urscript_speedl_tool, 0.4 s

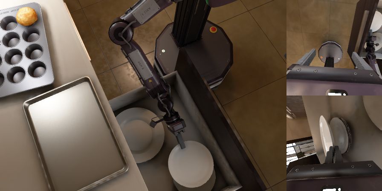R 163 1202 186, 36 48 -80, -20 88 44, 4. L 488 729 408, 0 100 0, -90 0 -43, 110. Camera 1321, -1 94 33, 100 1 0

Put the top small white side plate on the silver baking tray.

speedl(in_tool([0.023, -0.198, -0.129, 0.07, 0.09, 0.04]), a=5) # right
rq_move(255) # right
speedl(in_tool([0.000, 0.000, 0.000, 0.00, 0.00, 0.00]), a=5) # left
rq_move(0) # left
